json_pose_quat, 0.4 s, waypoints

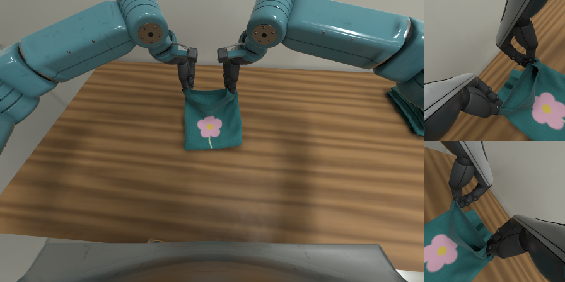R 563 -57 139, -13 -1 -99, 95 28 -13, 0, tips 16 40 125, 22 53 126, 3 50 124. L 561 73 140, -13 0 -99, -95 27 13, 0, tips 13 -42 124, 22 -50 125, 3 -53 125. Base. Head 0 58. Camera 172 0 464, 53 0 -85, 0 -100 0
{"right": {"position": [0.563, -0.057, 0.139], "rotation": [0.052, -0.599, -0.798, 0.043], "gripper": 0.000, "thumb": [0.016, 0.040, 0.125], "index": [0.022, 0.053, 0.126], "middle": [0.003, 0.050, 0.124]}, "left": {"position": [0.561, 0.073, 0.140], "rotation": [0.052, 0.601, -0.796, -0.041], "gripper": 0.000, "thumb": [0.013, -0.042, 0.124], "index": [0.022, -0.050, 0.125], "middle": [0.003, -0.053, 0.125]}, "base": [0.000, 0.000, 0.000], "head": [0.001, 1.014]}

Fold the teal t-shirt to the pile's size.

{"right": {"position": [0.584, -0.054, 0.112], "rotation": [0.088, -0.597, -0.795, 0.066], "thumb": [0.020, 0.078, 0.105], "index": [0.019, 0.027, 0.113], "middle": [0.005, 0.039, 0.119]}, "left": {"position": [0.584, 0.075, 0.113], "rotation": [0.086, 0.602, -0.791, -0.066], "thumb": [0.020, -0.076, 0.106], "index": [0.019, -0.028, 0.114], "middle": [0.005, -0.042, 0.119]}}
